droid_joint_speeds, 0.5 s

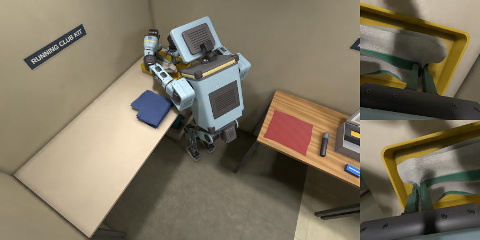R joints 129 3 -83 79 96 -99 -42, 501 47 162, -1 0 -100, 88 48 -1, 8. L joints 130 13 -88 52 -86 99 -22, 656 135 164, 0 1 -100, 87 49 0, 11. Torso joints 343. Base. Camera -636 697 1204, 47 -30 -83, -53 -85 0

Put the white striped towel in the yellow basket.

[-0.12, 0.07, -0.12, 0.09, -0.10, 0.15, 0.01, 0.95, -0.14, -0.02, -0.04, 0.02, -0.07, -0.14, 0.01, 0.94, -0.002, 0.000, 0.000, 0.000]
